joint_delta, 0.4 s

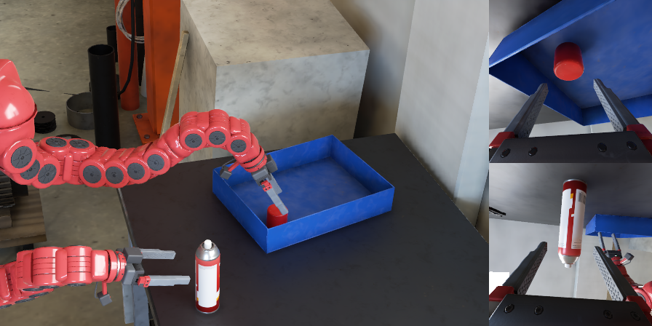R joints -17 10 -26 35 -11 -37 -46, 597 153 995, 57 75 -34, -80 60 0, 80. L joints 74 26 -29 13 -20 -34 7, 652 571 936, 40 30 -87, -60 80 0, 80. Torso joints 551. Camera 1349 -999 2209, -38 74 -56, 88 47 3

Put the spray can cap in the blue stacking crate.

R505498550516600475577500 L546543488493604480557500
